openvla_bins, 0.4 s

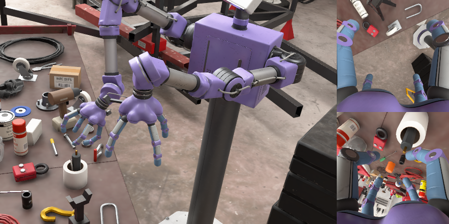R -407 104 1857, -64 73 24, 19 45 -87, 92, tips 0 -56 179, 56 0 179, 0 56 179, -56 0 179. L -99 100 1380, -11 85 52, -60 -48 65, 195, tips 0 110 179, 110 0 179, 0 -110 179, -110 0 179. Camera 1359, 11 -85 -52

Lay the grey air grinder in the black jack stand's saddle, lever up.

135 131 133 123 142 124 119 128 128 128 128 128 128 128 128 128 128 128 128 128 128 128 128 128 128 255 128 128 128 128 128 128 128 128 128 128 128 128
